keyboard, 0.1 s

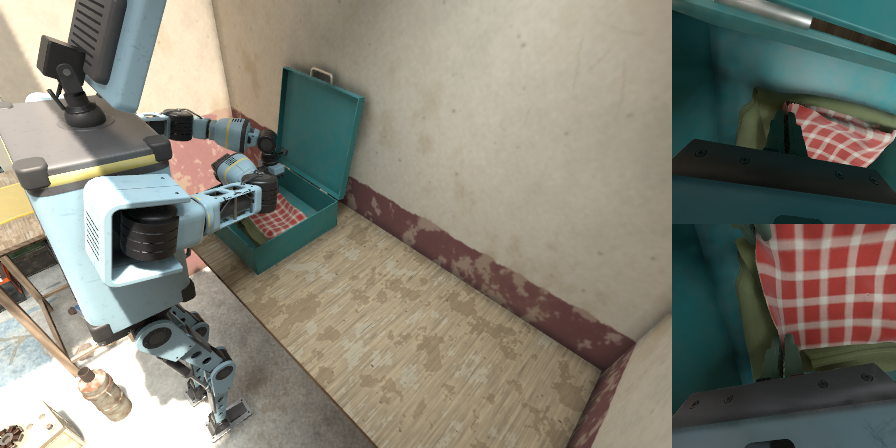R -324 863 1074, 17 96 22, 71 4 -71, 5. L -231 858 1167, 4 99 -10, 69 -10 -72, 4. Base. Camera 924, 1 66 75, 100 -2 0

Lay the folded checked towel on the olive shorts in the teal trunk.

R> f2 w1 z2 L> f2 w1 x4
